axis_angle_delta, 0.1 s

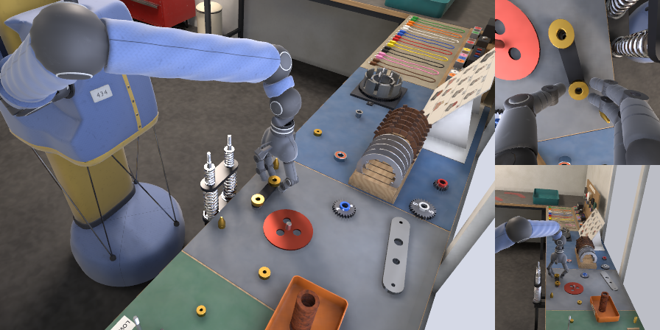R 770 21 34, -1 0 -100, -94 34 1, 41, tips 0 -32 176, 15 31 178, -15 31 178. Base. Camera 1088 -664 782, -38 63 -68, 84 54 3

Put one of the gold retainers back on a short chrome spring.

position: 0.0 0.0 0.0; gripper: 3.5; thumb: 0.0 0.5 0.0; index: 0.0 -0.5 0.0; middle: 0.0 -0.4 0.0
base: 0.0 0.0 0.0
